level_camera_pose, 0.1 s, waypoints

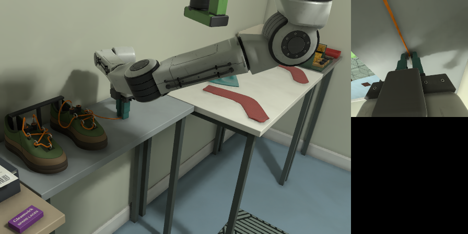R -134 648 1202, 1 100 1, -73 0 68, 18. Camera 664, 5 47 88, 99 -10 0
R467662551501600501427500568018

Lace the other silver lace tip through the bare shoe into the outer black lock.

R465662549501600501427500568018
